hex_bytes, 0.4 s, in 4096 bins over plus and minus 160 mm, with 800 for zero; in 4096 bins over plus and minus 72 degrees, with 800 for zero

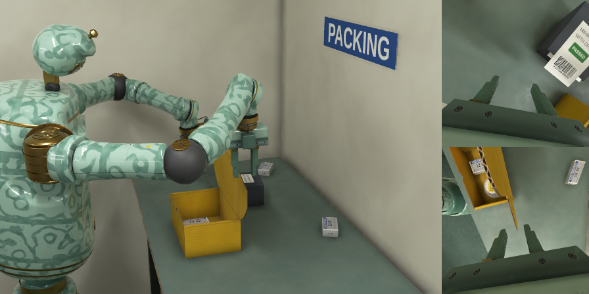R 49 525 1371, 0 100 5, 97 -1 24, 36. L -96 682 1826, 14 99 9, 51 1 -86, 68. Base. Camera 782, -1 32 95, 100 2 0

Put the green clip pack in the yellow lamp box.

800800800800800800ABEC0947F9C180788F871614800800800
